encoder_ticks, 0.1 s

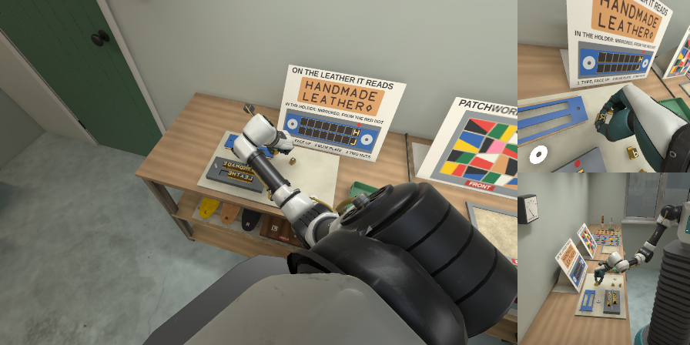R joints 14 16 84 -20 -92 99, 447 -444 90, 19 2 -98, -17 -98 -5, 4, tips 15 34 124, 16 61 125, 7 45 63, -10 42 56, -22 42 51. Torso joints 447. Base. Head -38 55. Camera 48 -50 739, 45 -36 -82, -62 -78 0
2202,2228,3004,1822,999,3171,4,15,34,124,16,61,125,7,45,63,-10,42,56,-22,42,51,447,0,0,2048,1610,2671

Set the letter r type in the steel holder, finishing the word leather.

2194,2183,3038,1806,1032,3082,0,17,51,117,19,45,119,7,45,63,-11,44,55,-21,41,51,447,0,0,2048,1610,2671
